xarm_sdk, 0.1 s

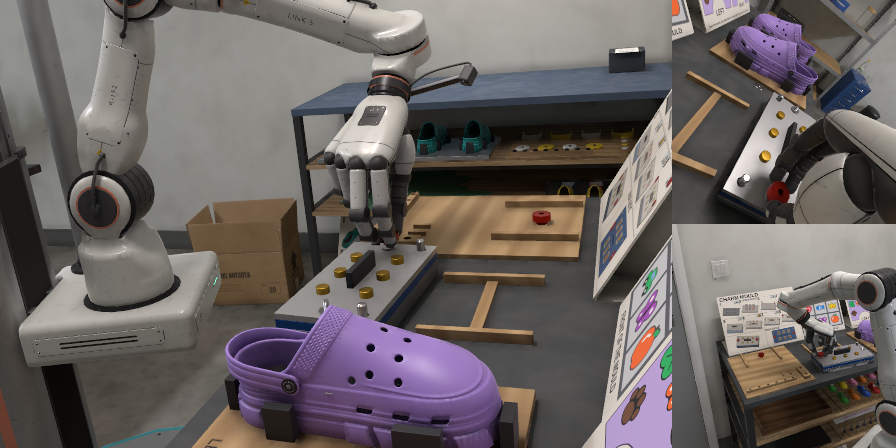R 520 -189 873, -1 -2 -100, -50 -87 2, 19, tips 22 47 176, 34 89 178, 9 87 177, -15 61 79, -31 59 72. Base. Camera 482 -1199 1224, -3 95 -31, 99 0 -11
arm.set_servo_cartesian([520.4, -189.5, 873.1, 178.8, -0.3, -29.9])
arm.set_gripper_position(119)
arm.move_thumb(21.8, 47.5, 175.8)
arm.move_index(34.0, 88.7, 177.7)
arm.move_middle(8.8, 87.0, 177.1)
arm.move_ring(-14.7, 60.6, 79.3)
arm.move_little(-31.2, 59.2, 72.2)
base.move(0.0, 0.0, 0.0)

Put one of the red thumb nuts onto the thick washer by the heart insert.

arm.set_servo_cartesian([520.4, -190.4, 872.4, 179.6, 0.0, -38.8])
arm.set_gripper_position(25)
arm.move_thumb(22.8, 71.1, 167.9)
arm.move_index(32.1, 77.1, 174.5)
arm.move_middle(8.6, 76.5, 173.1)
arm.move_ring(-14.6, 60.8, 79.1)
arm.move_little(-30.2, 58.6, 72.7)
base.move(0.0, -0.2, 0.0)
